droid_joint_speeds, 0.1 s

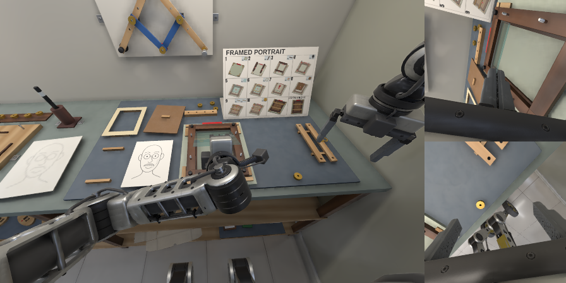R joints 96 83 -90 119 -87 94 -109, 349 -361 174, 0 0 -100, -57 -82 0, 110. L joints 37 4 -76 118 -22 -107 -22, 407 -36 129, 86 1 -51, -51 0 -86, 0. Torso joints 400. Base. Head -3 48. Camera 119 -5 471, 67 -4 -74, -6 -100 0

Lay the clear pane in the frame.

[0.00, 0.00, 0.00, 0.00, 0.00, 0.00, 0.00, 0.00, 0.00, -0.02, -0.01, -0.04, -0.01, 0.02, 0.01, 1.00, 0.000, 0.000, 0.000, 0.00, 0.00, 0.00]
